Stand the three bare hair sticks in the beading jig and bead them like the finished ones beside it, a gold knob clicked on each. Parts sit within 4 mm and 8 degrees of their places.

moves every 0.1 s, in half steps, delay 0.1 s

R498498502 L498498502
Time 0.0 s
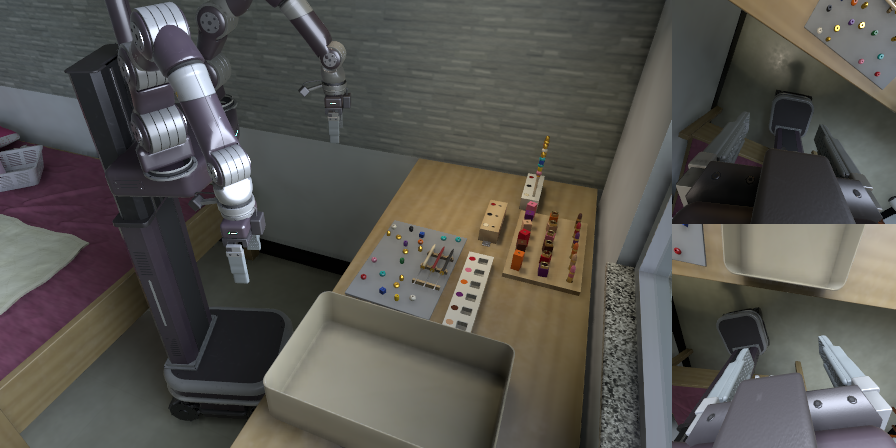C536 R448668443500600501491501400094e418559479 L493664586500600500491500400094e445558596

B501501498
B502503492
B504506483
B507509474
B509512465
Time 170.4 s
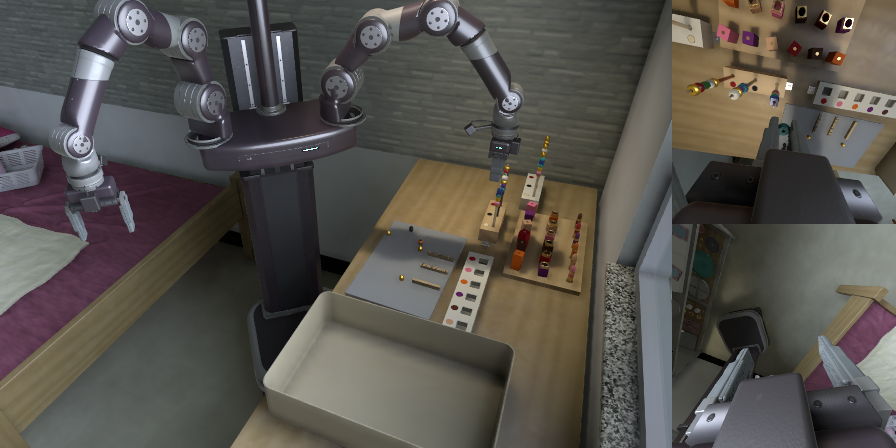C536 R362668473501600500404501473094e386562515 L605683547499600500459500409017e558577559

hold
hold
hold
hold
hold
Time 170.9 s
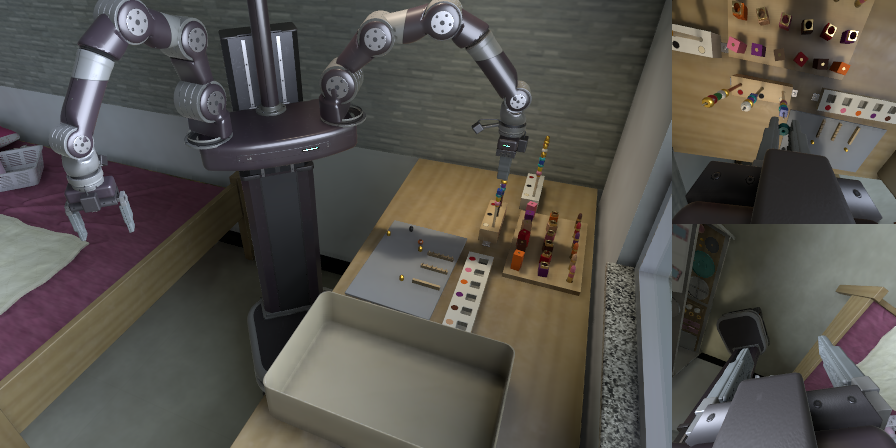C536 R362668473501600500404501473094e387562515 L610683549500600500459500409017e560578560

L498498502
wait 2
L496510500
L496522500
L498524502
L500518502
L498516502
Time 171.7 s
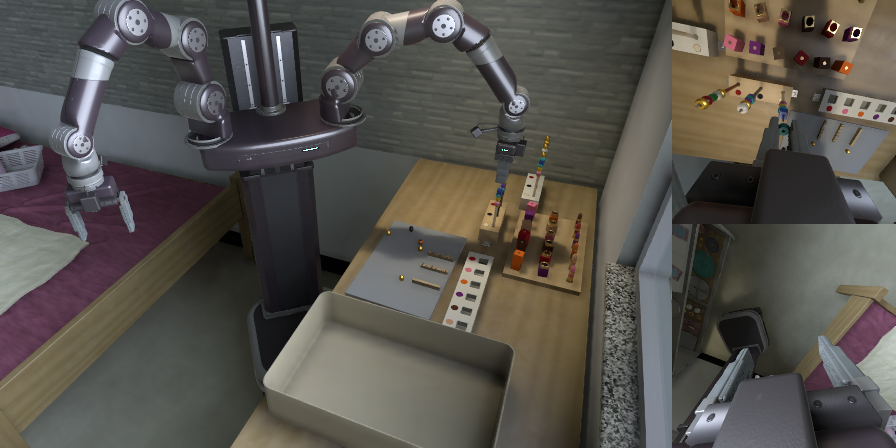C536 R362668473501600500404501473094e387562515 L609687549500600500459500409017e561580560

L498514500
L498508500
hold
hold
L498498502
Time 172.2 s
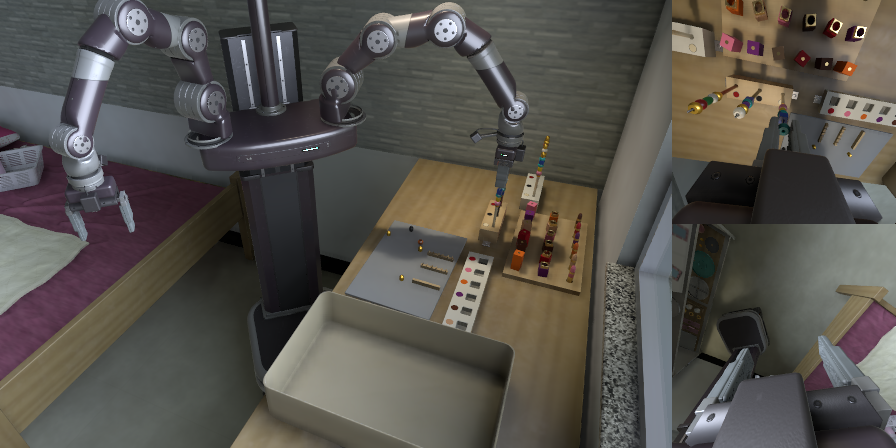C536 R362668473501600500404501473094e387562515 L609690549500600500459500409017e562583559

L498500502
L500512502
L500522502500500500513
L498520502
hold
L498498502
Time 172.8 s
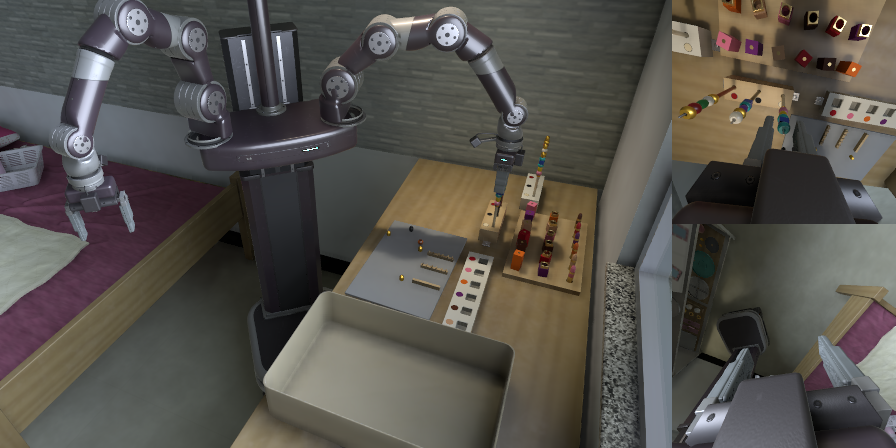C536 R362668473501600500404501473094e387562515 L609694549500600500459500409030e564585559

L494496504
L473490512
L449486520500502500500
L435500513500512500500
L430520499500524500493
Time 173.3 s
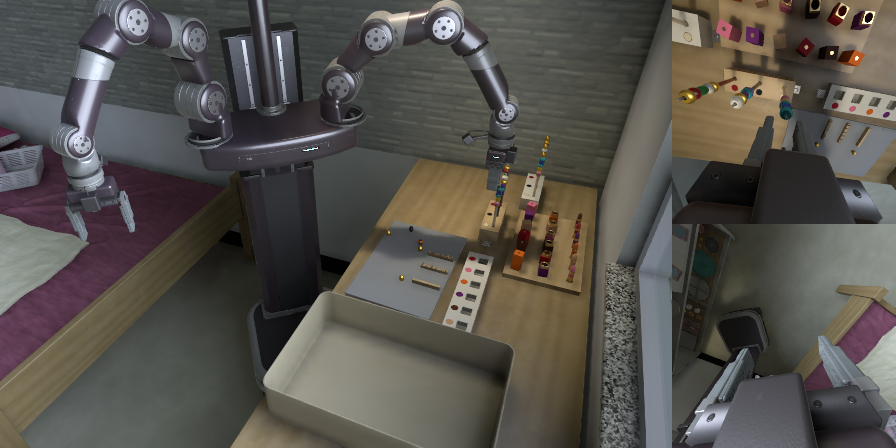C536 R363668473500600500404500473094e387562515 L603692552500600500458500409030e561581560

L433534487500532500500
L438540481500536502500
L438542477500538502500
L438542479500536500500
L438542479500536500500
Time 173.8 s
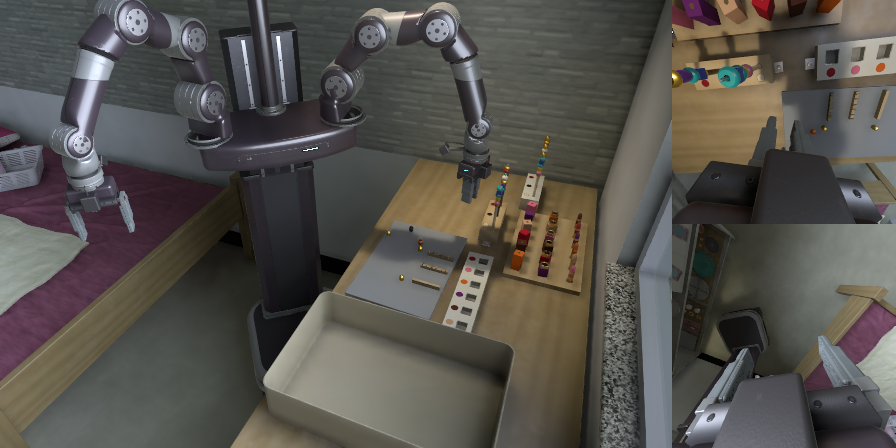C536 R362668473500600500404501473094e387562515 L586702547500600500433500426023e558582556

L438542479500536500500
L438542479498536500500
L438542479498536500500
L440542479500536500500
L438544479500534500500
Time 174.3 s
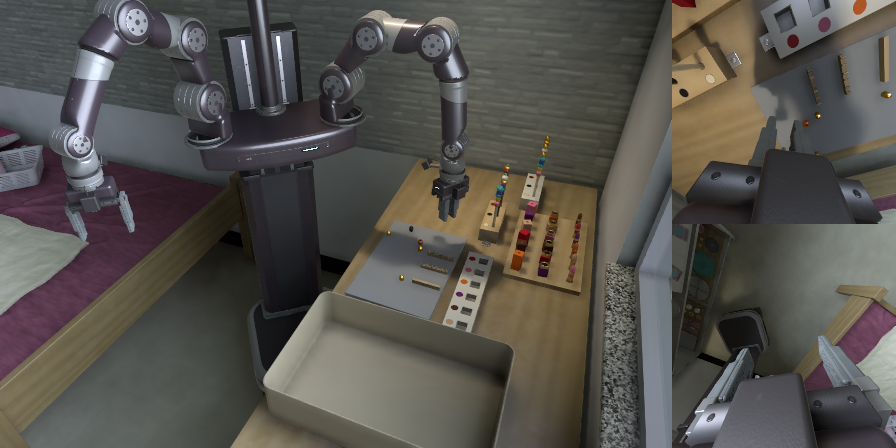C536 R362668473501600500404501473094e387562515 L571714541500600500413500451023e556588548

Re500498500 L434550477500524500500e477544464
Re500496500 L430556477e477550458
L440548480500502500500e489544455
L457534487e495532462
L477518494e495518482
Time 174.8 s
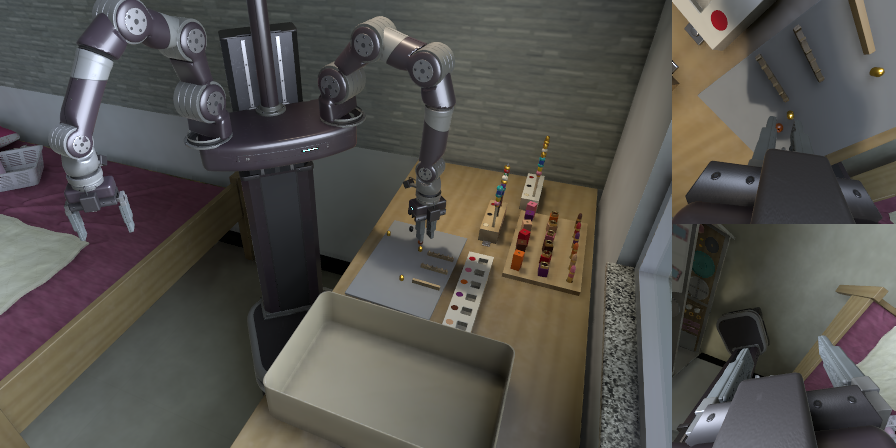C536 R362668472501600500404501473094e386561515 L555727535500600501407500464023e552599538

Le498508496
L500498502
hold
hold
hold
L500514502
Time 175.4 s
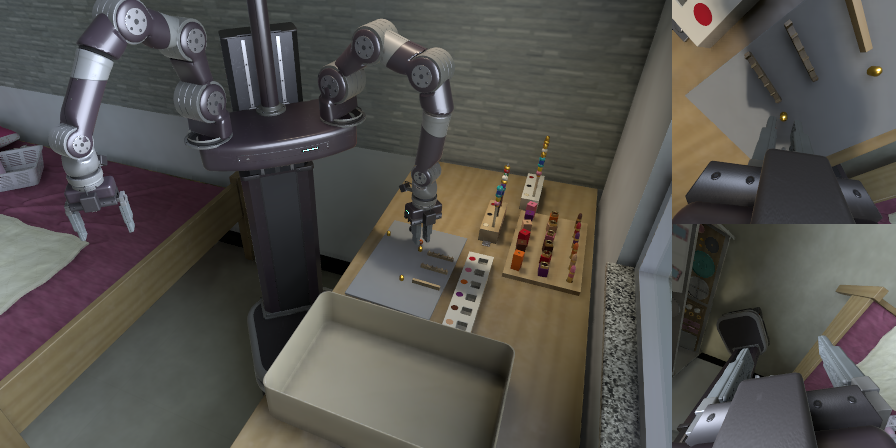C536 R362668473501600500404501473094e386561515 L553728534500600500407500464023e551602535

L500530502
L500536502
L500532500
L500522500
L500510500
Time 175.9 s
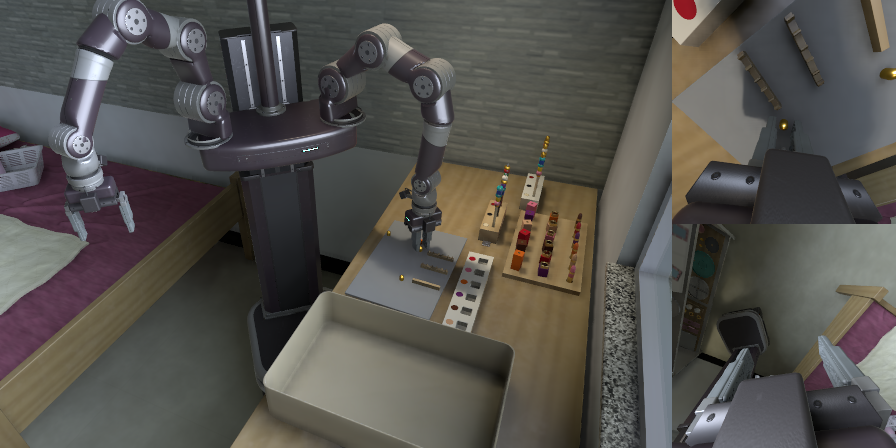C536 R362668472501600500404501473094e386561515 L553735534500600500407500464023e552608534

L500502502
hold
L500498502500500500477
hold
hold
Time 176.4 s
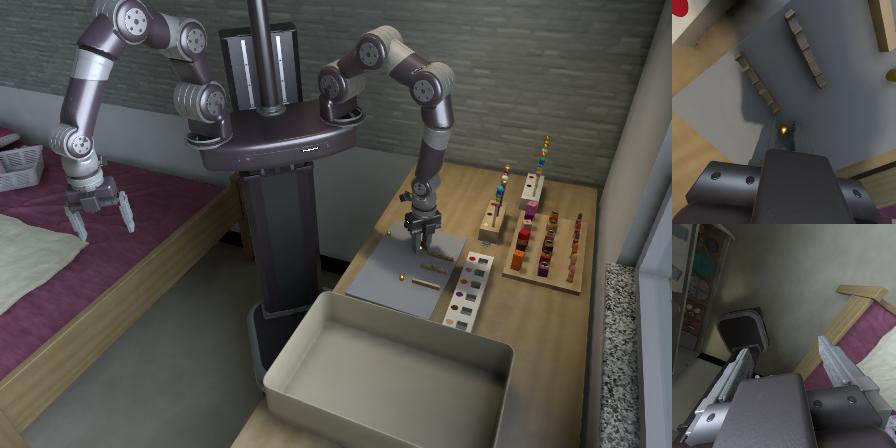C536 R362668472501600500404501473094e386561515 L553737534500600500407500464012e552610534

hold
L500494502
L502468504
L509438507
L525418518500490500500
Re500502500 L544414531500480500500e519418543
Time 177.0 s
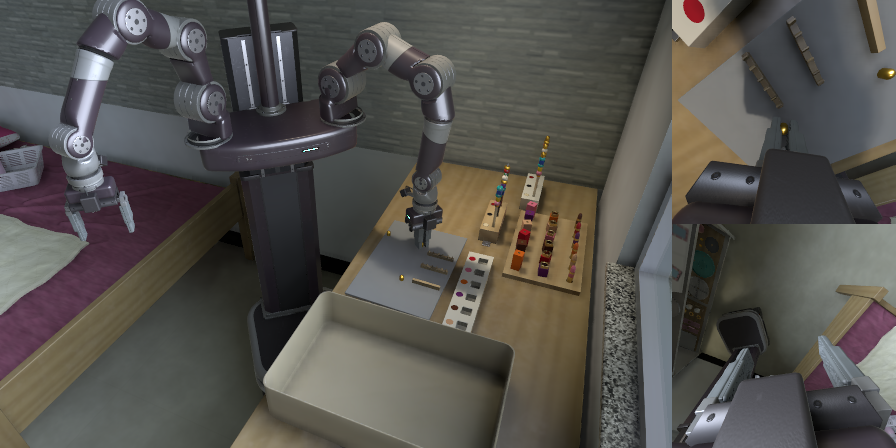C536 R362668472501600500404501473094e386561515 L554730534500600500407500464012e552604536

Re500504500 L559420540500470500500e530424552
L570426545500466500500
L572434549500464502500
L574432550500464500500
L574432550502464500500
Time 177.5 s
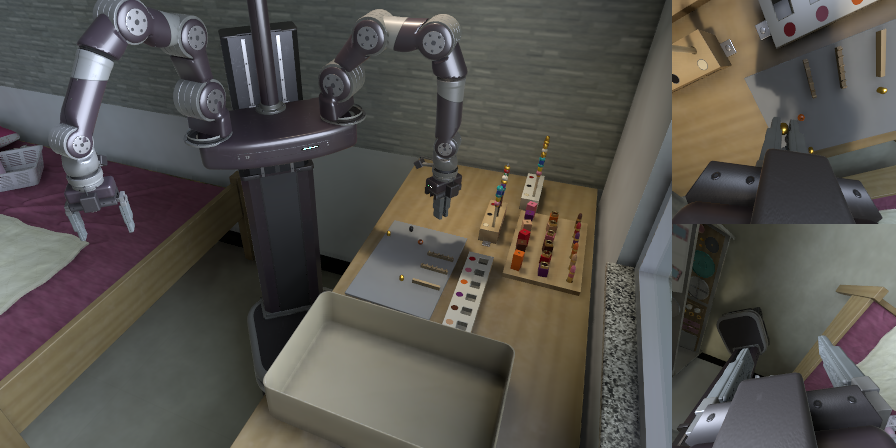C536 R362668473501600500404501473094e386561515 L569710544500600499418500442012e557585549

L576430550502464500500
L578428550500462500500
L574430549500464500500
L576432548502464500500
L578438550502466500500
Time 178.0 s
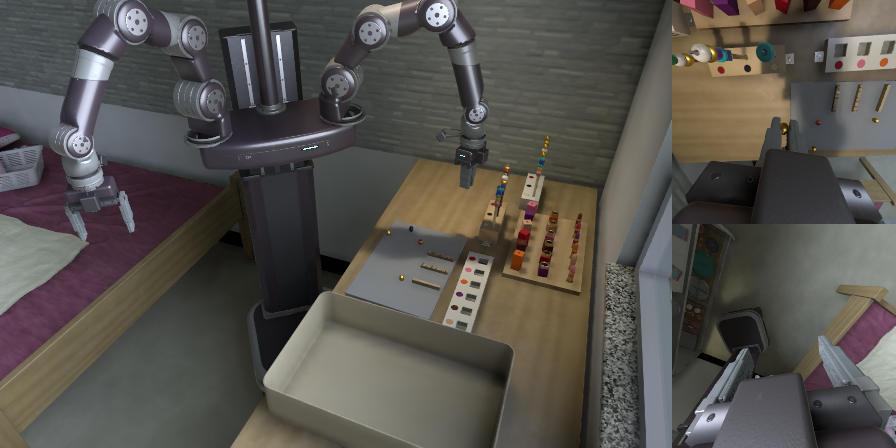C536 R362668473501600500404501473094e386561515 L588693557500600499441500419012e557574563

L582452554500472500500
L589466557500482500500
L591482559502490500500
L589494557
L574500547500500498500
